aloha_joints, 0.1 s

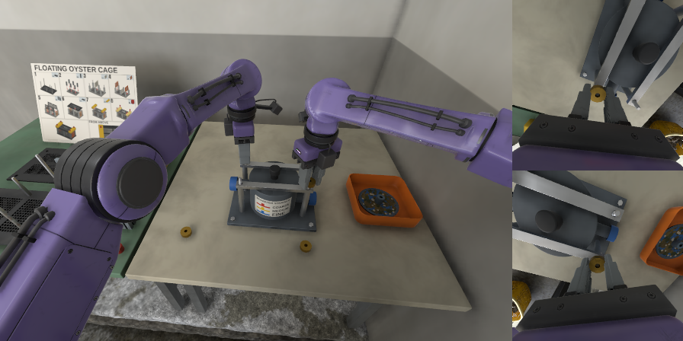R joints 120 30 67 87 -31 -104 -122, 538 -128 152, 0 0 -100, 42 -91 0, 27. L joints 120 -13 22 36 19 -101 152, 635 40 152, 0 -1 -100, -99 -13 0, 27. Torso joints 614. Base. Camera 134 1 556, 74 1 -68, 1 -100 0
[2.099, -0.231, 0.378, 0.631, 0.340, -1.769, 2.656, 0.29, 2.099, 0.525, 1.173, 1.510, -0.543, -1.812, -2.127, 0.29, 0.614, 0.000, 0.000, 0.000]

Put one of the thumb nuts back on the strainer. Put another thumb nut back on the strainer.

[2.094, -0.229, 0.380, 0.639, 0.328, -1.752, 2.612, 0.01, 2.098, 0.527, 1.162, 1.520, -0.557, -1.788, -2.096, 0.00, 0.614, 0.000, 0.000, 0.000]
